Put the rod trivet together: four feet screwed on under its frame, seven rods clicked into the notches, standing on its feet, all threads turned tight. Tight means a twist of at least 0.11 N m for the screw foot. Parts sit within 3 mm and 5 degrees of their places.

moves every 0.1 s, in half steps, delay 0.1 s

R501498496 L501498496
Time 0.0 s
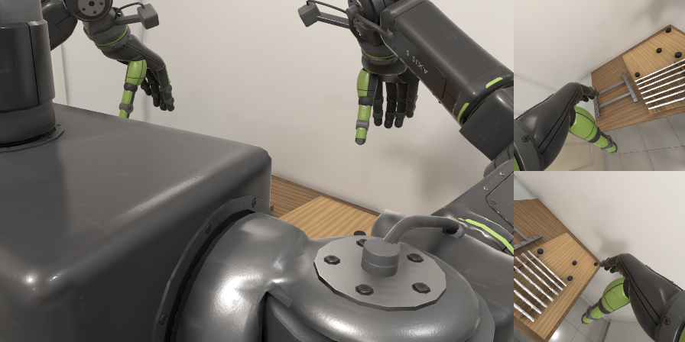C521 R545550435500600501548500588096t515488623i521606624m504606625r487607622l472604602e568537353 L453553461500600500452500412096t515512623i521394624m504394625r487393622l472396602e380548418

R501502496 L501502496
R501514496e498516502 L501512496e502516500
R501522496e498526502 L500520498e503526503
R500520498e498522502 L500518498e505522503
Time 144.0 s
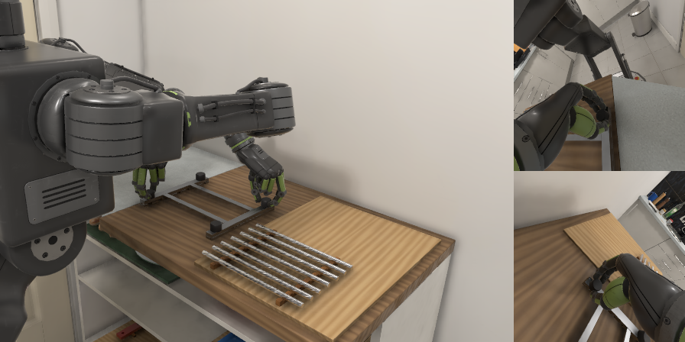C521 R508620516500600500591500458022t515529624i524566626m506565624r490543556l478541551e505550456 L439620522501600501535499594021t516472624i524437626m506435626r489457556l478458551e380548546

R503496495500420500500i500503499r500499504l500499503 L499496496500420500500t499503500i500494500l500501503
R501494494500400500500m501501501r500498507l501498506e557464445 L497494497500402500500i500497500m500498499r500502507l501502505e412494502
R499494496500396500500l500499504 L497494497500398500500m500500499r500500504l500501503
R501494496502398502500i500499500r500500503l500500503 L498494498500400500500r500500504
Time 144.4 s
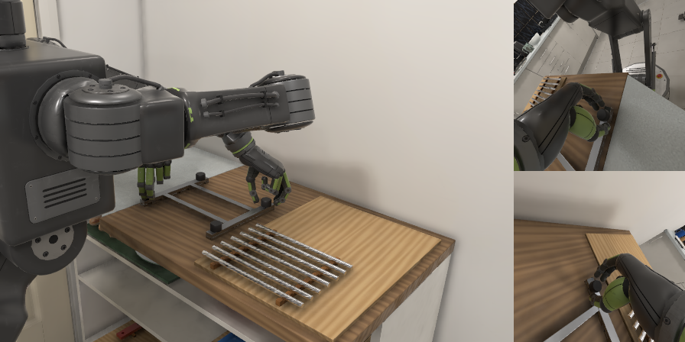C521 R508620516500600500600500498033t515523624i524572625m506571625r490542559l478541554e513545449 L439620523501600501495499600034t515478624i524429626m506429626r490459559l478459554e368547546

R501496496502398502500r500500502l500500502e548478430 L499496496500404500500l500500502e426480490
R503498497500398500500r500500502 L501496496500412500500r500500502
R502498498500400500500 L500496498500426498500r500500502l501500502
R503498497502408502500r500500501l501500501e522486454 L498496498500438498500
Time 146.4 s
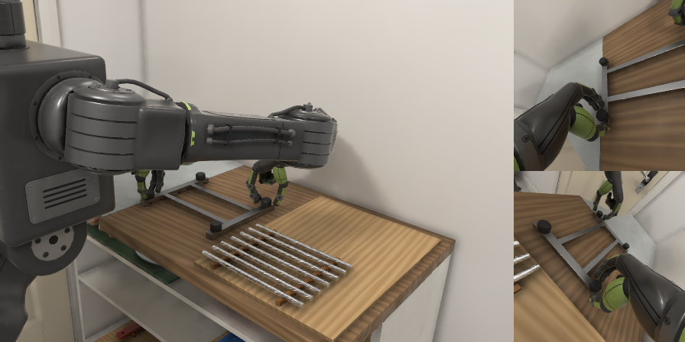C521 R509620517499600500407499536033t515523624i524571625m507571625r490541566l479540559e519557439 L439620522501600501472501404033t515477624i524429626m506429625r490460566l478461560e371561544

R498498498
hold
hold
Rt500504501i500496501m500495500 Lt500495500i500506500m500504500
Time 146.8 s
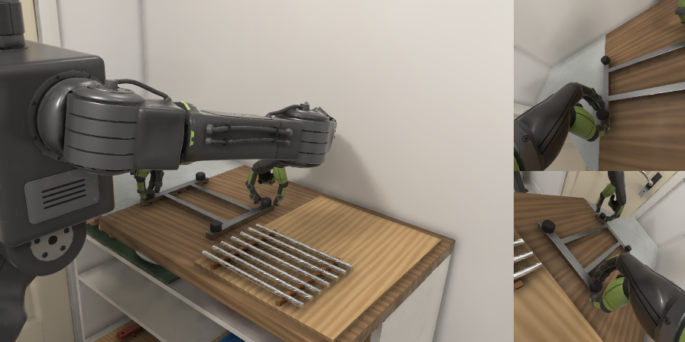C521 R509620516499600500406499534033t515523624i524571625m507571625r490541566l479540559e518557440 L439620521500600501473501404033t515477624i524429626m506429625r490460566l478461560e372561544

R498498500 L500498500
R498496500500502498500t500504500i500495500m500495500 Li500506500m500504500
Rt500503500m500498500 L498498500t500496500i500504500m500504500
Rt501509498i499494499m500496499 Lm500504500
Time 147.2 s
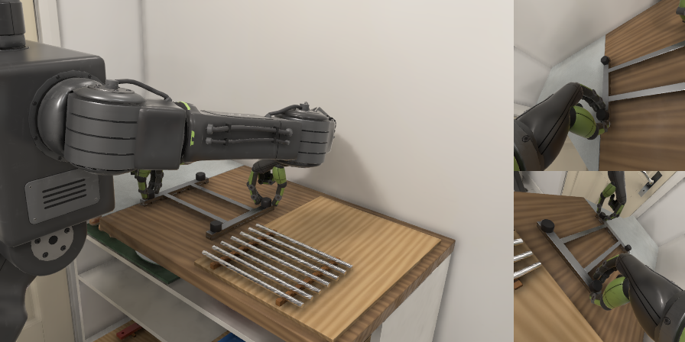C521 R509620517500600500406500534025t515526625i524567626m507566625r490541566l479540559e518557440 L439620522500600501473501404024t515473624i524434626m506433625r490460566l478461560e372561544

R500498498500506500500t502519494i498490497m499491496r500500497l500500498 L498498498500508500500t500496499i499504499m500501500
R500498498500536500500t503528489i498486495m499487494e523490468 L498498498500544500500t501487496i498508497m500505498r500500497l501500498e456474505
R498498498500566500500t502524491i498487496m499489495r500500497l500500497 L498498498500582500500t501482494i498510497m500507497
R497496495502574500500t502522492r500500497 L497498497500596500500m500507497r500500497l501500497
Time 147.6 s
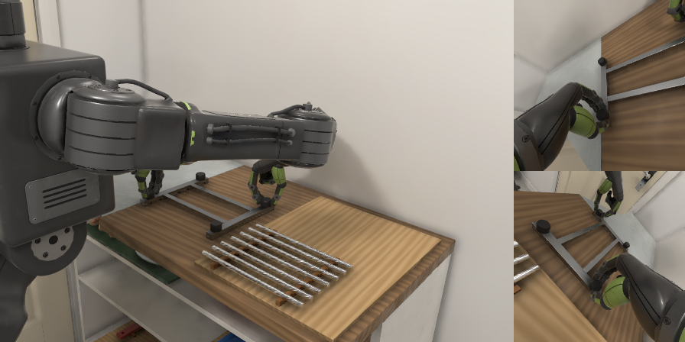C521 R509620517500600499410501544018t515531624i524564625m506563624r490541563l479540558e520556437 L439620522500600501460501408020t516470624i524437625m506435625r490460565l479461559e368559545

R497496495502570500500t502521493m500490496l501501498e529472449 L497498497500592498500t501482494i499510497m500507497r500500497e408458491
R498496498500566500500t502519494i498489497m500491497r500500497l501501498 L498498498500586498500t501481493i498512496m500508496l501500498
R498496500500560500500t502517495i498490497m500492497l500501498 L498498500498578498500r500500497l500500498
R498496500502552500500t502515495i498491497m500493497r500501497l500500498 L498496500498570498500t501482494i498511496l500500498
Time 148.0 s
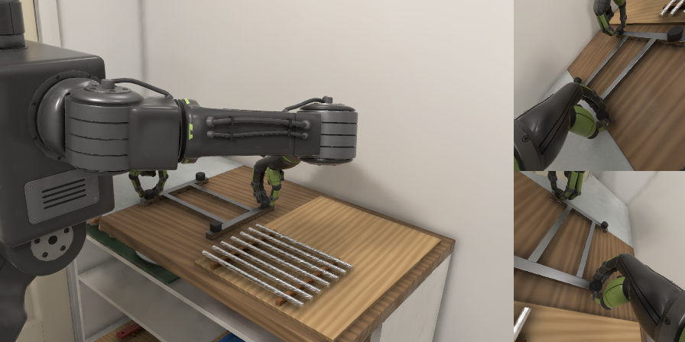C521 R509620516500600499445501583018t514531624i524564625m506563625r490541560l479540555e527550426 L438620522500600502411500454018t516469623i524437625m506435624r490460562l479461556e350551544

R498496498502546500500t502514496i499493498m500494498l500500498 L498496500500562498500r500499497l500500498
R500498498500540500500t502512496m500495498r499501498l500500498 L500498498500556500500
R498498498500538500500t502512497i499493498r499501498l500501498e496476507 L500496498500550500500t501483494m499508497r500499498l500499498e511460504
R498498498500538500500t501511497e494472511 L500496500500544498500e511470504
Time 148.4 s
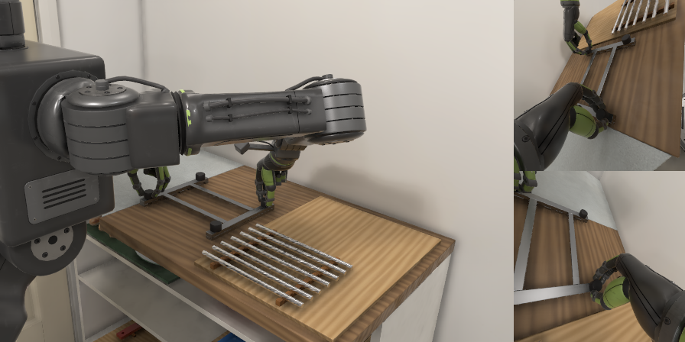C521 R509620516500600500477500597019t515530624i524564625m506563625r490542557l479541552e528541425 L438620522500600501400500500018t516469623i524437625m506435624r490459558l479460553e345544542

R499496496500536500500t502512497r500501499l500501499 L500496500500540498500e510488502
R498498498500540500500 L500498500500538500500i498510497r500499499l500499499
R498498498500546500500 L500498498500538500500
R498498498500554500500t502514496 L500496498500540500500
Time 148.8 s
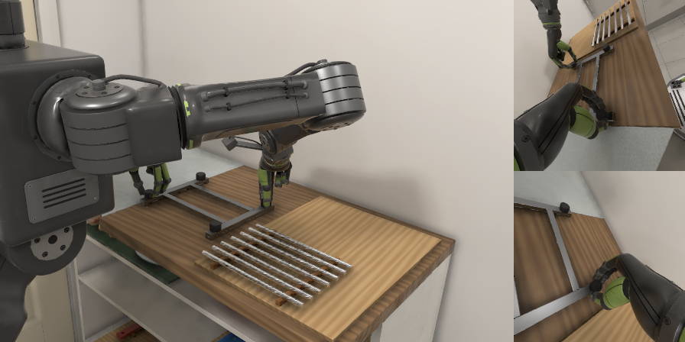C521 R509621516500600500505500600019t514529624i524563625m506563625r490542556l478542551e527537426 L438620523500600501405500530018t516469623i524437625m505436624r490459557l478459552e348540543

R498498498500566500500 L500498498500544500500r500499499l500499499
R498496500500580500500e484516535 L498498498500552500500
R498496500500592500500 L498496498500562498500
R498498500500602500500e463518568 L500498498500574498500
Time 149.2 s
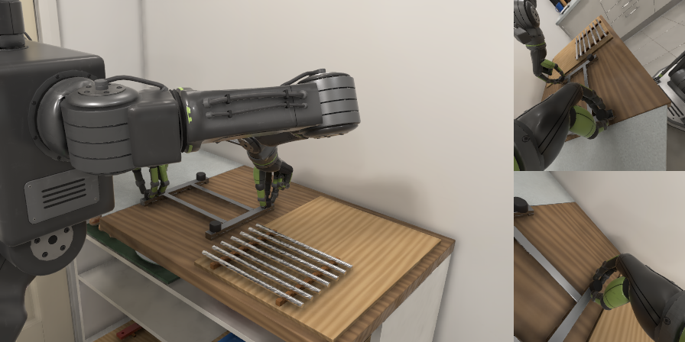C521 R509620516500600500551500586019t514530624i524563625m506563625r490543556l478542551e525541430 L438620523500600501419499559018t516469623i523437625m505436624r490458556l478458551e351542544

R498498500500608500500 L500498498500586500500e563514511
R498496500500610500500 L500498498500596500500t500483495
R498496498498610500500e439528575 L502498498500604500500
R499498496498610500500 L503498497500606500500
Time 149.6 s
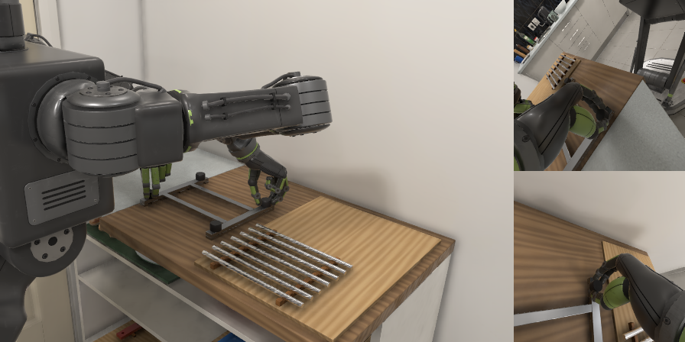C521 R508620517500600501593500536019t514530624i524563625m506564625r490543556l478542551e517546444 L438620523501600501460499592018t516469623i523437625m505436624r490458556l478458551e363546546

R498498498498604500500e433522563 L501498496500600500500t500484495i499510497e593500493
R495498495498566502500 L499498496502562500500
L498498498502522500500m501507498
R497496495500504500500t503513496i498492497m500494498
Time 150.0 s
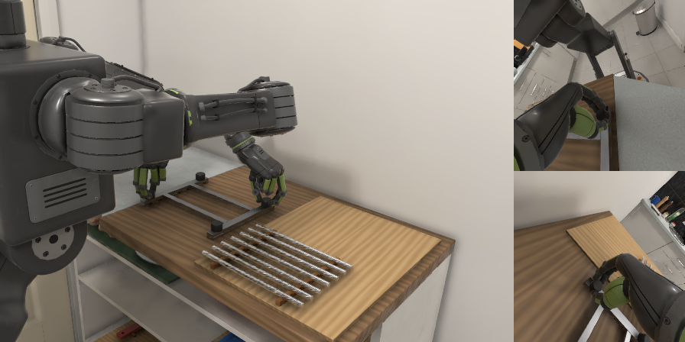C521 R508620517500600500591500459019t514530624i524564625m506564625r490543556l478542551e505550456 L439620523501600500533500594018t515469624i524437625m505436624r490458556l478458551e380547546

hold
Ri498491497m500493498 L500498498t500485495i498509497
Rt502515496 Lt500486495m499507497
Rt502516495i499490497m500492497 Li499508497
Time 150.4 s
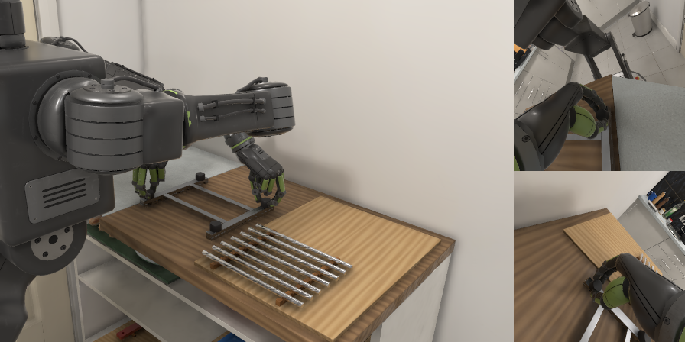C521 R508620516500600500591500458019t515530624i524564625m506564625r490543556l478542551e505550457 L439620523501600500535499594018t515469624i524437625m506435625r490458556l478458551e380547546

R498496498 Lt500487496m500506497
R498494498t502515495 Lt501484495i499509497m500507497
Lt501482494i498510497m500509496
Lt501481493
Rt502514496m500493497 Lt501479493i498513496m500511496
hold
Rt501507498i499495499m500496499 Lt500490497i499506498m500506498
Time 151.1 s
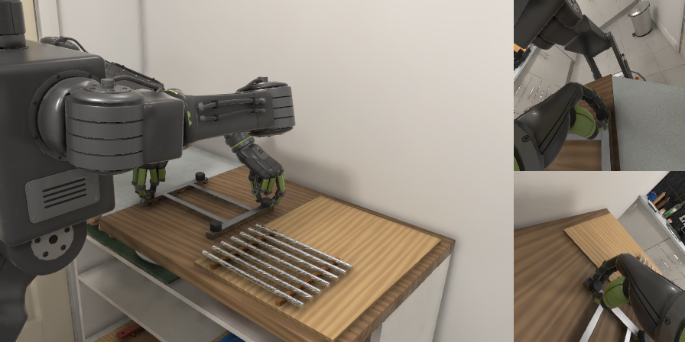C521 R508620517500600500591500458018t515530624i524564625m506564625r490543556l478542551e505550457 L439620523501600500535499594018t515469623i525437625m506435624r490458556l478458551e380547546

R499496496t500501500i500500501m499500500 L501498496t500500499i499499500m499500500
R499496496500498500500t500498500i500502500m500502500 Lt500502500i499497500m499498500
Rt500496500i500504500m500504500 Lt500504500i500496500m500496500
R501496496500476500500t500494500i500505499m500506500r500499502l500499501 L499496496500476500500t500504500i500496500m500496500
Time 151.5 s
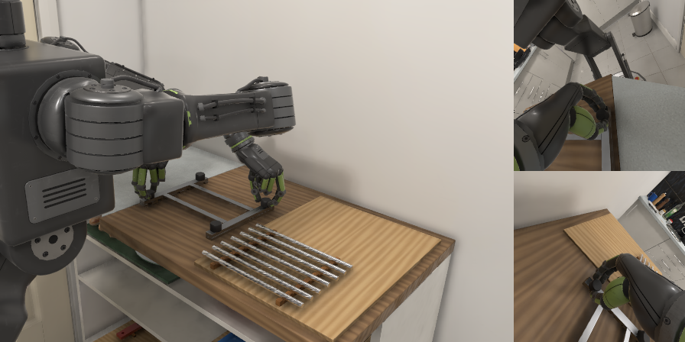C521 R508620516500600500591500458021t515529624i525566626m506565626r490543556l478542551e505550456 L439620523501600500535499594021t515471623i524435625m506434625r490458556l478458551e380547546

R501496496500434500500i499505499r500497503l501497503 L499496496500436500500m500498500
R501494494500406500500i499502500r500498506l500499504e556468447 L497496497500408500500t500502500i500497500m500499500r500500503l501502503e421500504
R501494494500398500500r500499504l500499503 L497494497500400500500t500502501m500499500r500501504l500501503
R501496496500398502500r500500503l501499505e551468435 L498492498500400500500t500502501i499498500r500502507l500501503e415488494
